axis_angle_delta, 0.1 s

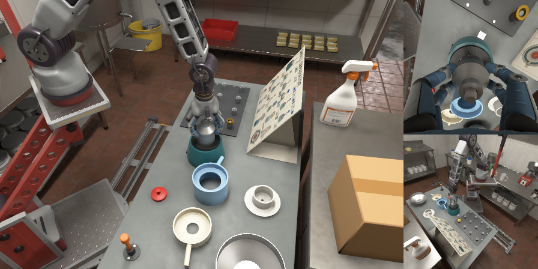R 549 -349 920, 0 0 -100, 92 -39 1, 50, tips 19 -33 146, 18 33 146, -18 35 146, -18 -34 146. Base. Camera 153 -955 1625, 37 60 -71, 83 -55 -3

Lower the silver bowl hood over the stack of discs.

position: 0.0 0.0 0.0; gripper: 3.6; thumb: 0.0 0.4 -0.1; index: 0.0 -0.6 -0.1; middle: 0.1 -0.7 -0.1; ring: 0.1 0.7 -0.1
base: 0.0 0.0 0.0
